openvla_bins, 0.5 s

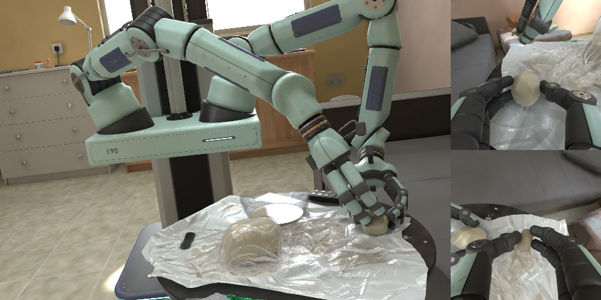R 281 116 852, 53 83 -18, -37 4 -93, 15, tips 0 -19 176, 15 16 177, -15 21 179. L 334 149 982, -21 65 -74, -95 4 30, 46, tips 0 35 176, 15 -33 178, -15 -33 178. Camera 950, -12 -96 -24

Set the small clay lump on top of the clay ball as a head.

139 109 155 124 84 116 1 128 128 128 128 128 128 128 128 128 128 128 128 128 128 128 49 128 128 128 128 127 128 128 128 128
